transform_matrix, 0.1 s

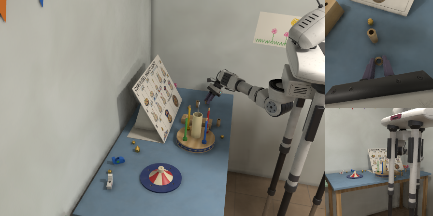R 617 -529 831, 45 34 -82, 60 -80 0, 22. Base. Camera 508 1432 1912, 18 -84 -51, -97 -23 3
matrix: 0.660 0.598 0.454 0.617 0.494 -0.802 0.337 -0.529 0.566 0.002 -0.825 0.831; gripper: 0.022
base: 0.000 0.000 0.000

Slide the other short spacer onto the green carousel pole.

matrix: 0.692 0.543 0.476 0.626 0.448 -0.840 0.306 -0.516 0.566 0.002 -0.825 0.859; gripper: 0.000
